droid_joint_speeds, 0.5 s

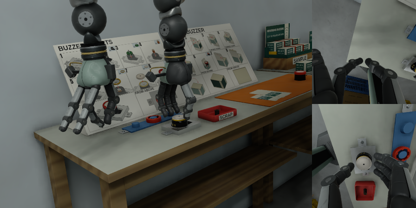R joints 80 6 -121 88 -58 -11 -171, 442 -8 53, 2 0 -100, 96 -28 2, 48, tips 0 -33 145, 23 32 147, 0 32 147, -23 32 146. L joints 83 38 -115 93 -61 -7 -125, 503 228 95, -1 0 -100, -1 -100 0, 4, tips 0 12 145, 23 -101 130, 0 -10 147, -23 -101 131. Torso joints 881. Base. Camera -58 764 318, 58 -78 -25, -81 -58 -9

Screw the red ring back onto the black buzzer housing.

[0.03, 0.02, 0.01, 0.02, -0.02, 0.02, 0.00, 0.59, 0.000, -0.004, 0.000, 0.000, 0.007, 0.000, 0.000, 0.006, -0.002, 0.000, 0.006, 0.000, 0.00, 0.00, 0.00, 0.00, 0.00, 0.00, 0.00, 0.97, 0.000, 0.000, 0.000, 0.000, 0.000, 0.000, 0.000, 0.000, 0.000, 0.000, 0.000, 0.000, 0.000, 0.000, 0.000, 0.000]
